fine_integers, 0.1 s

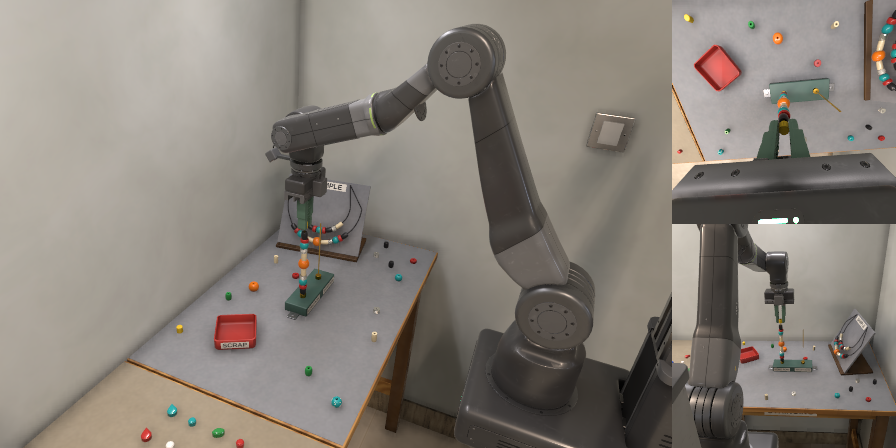R 594 -101 234, 0 0 -100, 0 -100 0, 14. Base. Camera 162 775 748, 33 -82 -47, -91 -40 5
59371,-10142,23431,31407,75,-46,1399,0,0,0

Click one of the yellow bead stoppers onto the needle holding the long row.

59363,-10124,23467,31413,63,-40,2682,-18,9,1
